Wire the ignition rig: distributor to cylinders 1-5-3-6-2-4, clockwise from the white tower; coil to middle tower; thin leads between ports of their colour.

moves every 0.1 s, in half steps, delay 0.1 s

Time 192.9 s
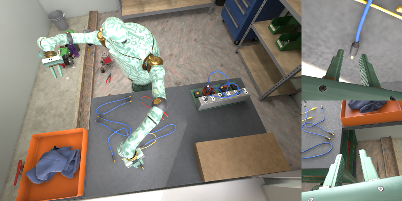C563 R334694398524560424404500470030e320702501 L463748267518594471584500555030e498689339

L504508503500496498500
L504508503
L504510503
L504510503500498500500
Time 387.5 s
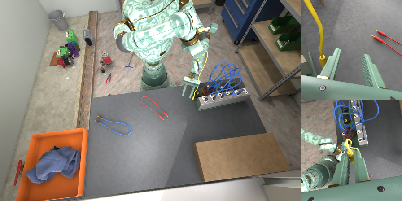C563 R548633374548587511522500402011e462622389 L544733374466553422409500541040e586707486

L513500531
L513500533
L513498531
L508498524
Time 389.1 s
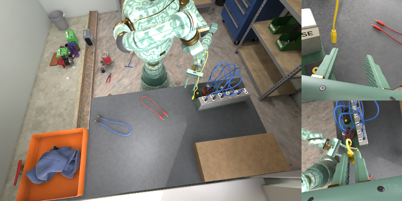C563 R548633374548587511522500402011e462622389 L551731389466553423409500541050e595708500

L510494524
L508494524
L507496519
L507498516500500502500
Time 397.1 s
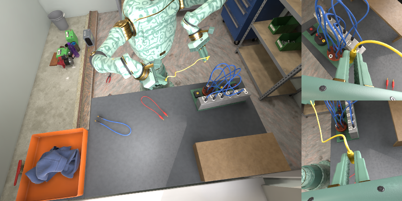C563 R507645350566573517524500403011e423642382 L564665395546574452428500431010e589626474

hold
hold
hold
hold
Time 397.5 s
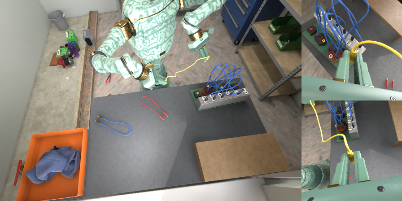C563 R507645350566573516524500403011e423642382 L564665395546574452428500431010e589626474

hold
hold
hold
hold
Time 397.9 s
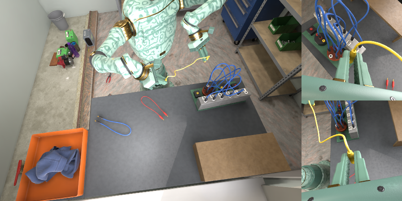C563 R507645350566573516524500403011e423642382 L564665395546574452428500431010e589626474

hold
hold
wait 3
B502503502
B506509507
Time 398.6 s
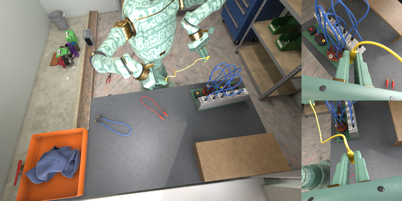C563 R507645350566573517524500403011e423642382 L564665395546574452428500431010e589626474

B511516513
B516523518
B519528522
B521531524
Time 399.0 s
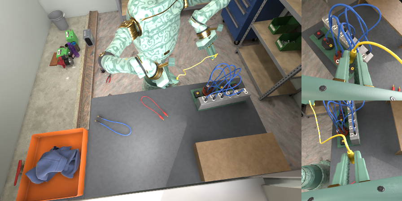C563 R523645351566573519528500404011e435642380 L579665399549574454431500428010e598626478

B520531524
B518528521
B516523518
B512517513
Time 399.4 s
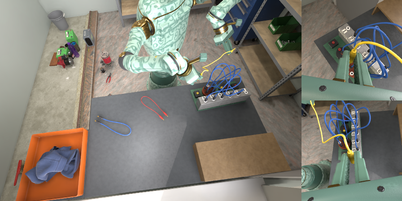C563 R550645356564573524535500406011e460642378 L602665407551574457436500423010e615626488

B506509507
hold
hold
hold
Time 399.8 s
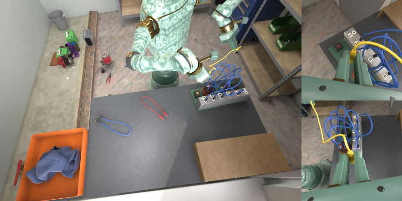C563 R556645357563573525537500407011e469642378 L607665409552574458437500422010e621626491

hold
hold
hold
hold
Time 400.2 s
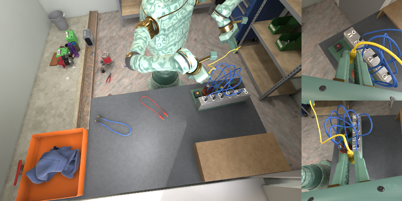C563 R556645357563573525537500407011e469642378 L607665409552574458437500422010e621626491

hold
hold
hold
hold
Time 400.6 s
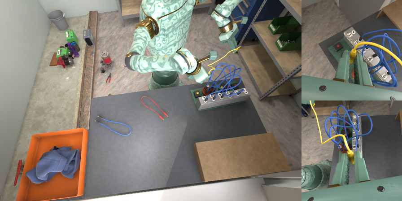C563 R556645357563573525537500407011e469642378 L607665409552574458437500422010e621626491

R492504521 L497504506
R486508544 L496508511498500498500
R479514565 L493514519
R472518580 L492520521498500498500
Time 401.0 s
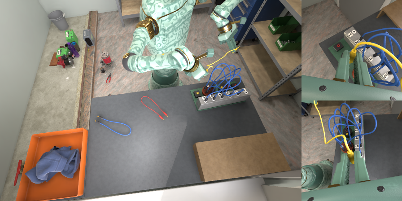C563 R554646363564573525536500407011e465644378 L607666410553573458437500422010e621626491

R468524592502500498500 L492526523497500495500e507502507
R469532598 L490534523497500495500e503492509
R472548593502498498500 L491548517497500495500e500496502
R475564583 L494564511495500495500e497504493
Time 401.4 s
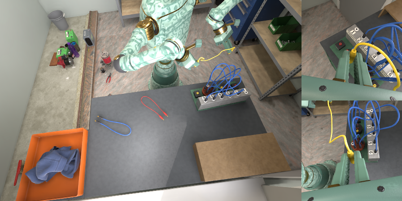C563 R548653383564573524536499407011e452649381 L605673415555571456437500422010e623626493

R485582564502498498500 L498580502493500493500e487504482
R492594545 L499594494493500491500e475502469
R497602530503500496500 L500600488493500491500e469514458
R501606518 L503602484493500491500e472536452
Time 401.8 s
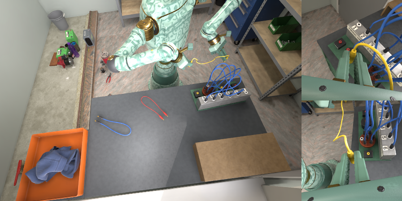C563 R545672395565571526537500407011e441655386 L605693415560565453437500422010e620627489

R507604507501500496500 L508602477492500490500e482558454
R513604498 L513600470492500490500e482572454
R517600483500500498500 L520594457493500491500
R521594471501500496500 L524584445493500493500e468566460
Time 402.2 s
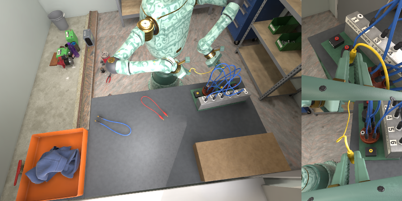C563 R547696396567569527537500407011e437659388 L607715409564558449438500422010e614639479

R524578468 L523568447495502493500e469554468
R522558469500500498500 L520552455497502495500e475546477
R516538476 L518538469496500497500e484536487
R509524483 L512524480
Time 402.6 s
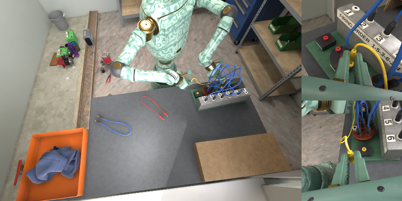C563 R552711389568568528537500407011e442665385 L612729397566553447437501422010e608652471

R503510492 L506512491
hold
hold
hold
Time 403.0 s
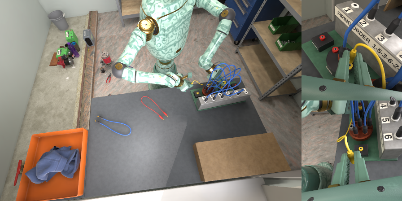C563 R553714387568568527537500407011e444666384 L613732396567553447438500422010e607656470

hold
hold
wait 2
L498500500
L498504500
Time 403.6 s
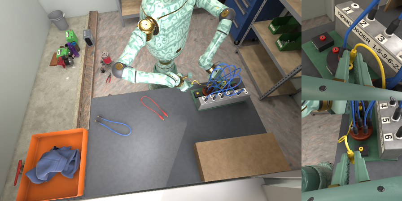C563 R553714387568568527537500407011e444666384 L613732396567553447438500422010e607656470

L498508500
L498510500
L498510500e491504494
L498510500
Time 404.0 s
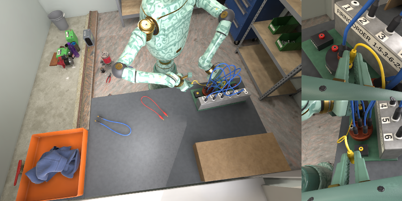C563 R553714387568568527537500407011e444666384 L613734395567553447438500422010e606657470

L498508500
L500510502
L500512502
L500512502
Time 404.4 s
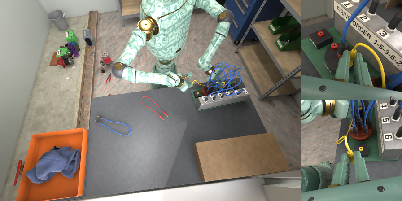C563 R553714387568568527537500407011e444666384 L612736395567552447438500422010e605658469

L500514502502500502500
L500518502
L500520502503500505500
L500520502505500505500
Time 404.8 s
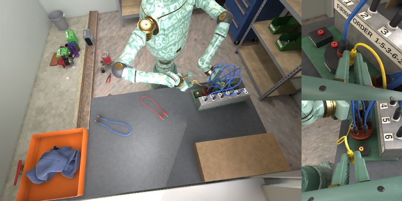C563 R553714388568568527537500407011e444666384 L612737395567552447438500422010e605660469

L500522502505500505500
L500528502505500507500
L500532502507502507500
L503502496502500500500
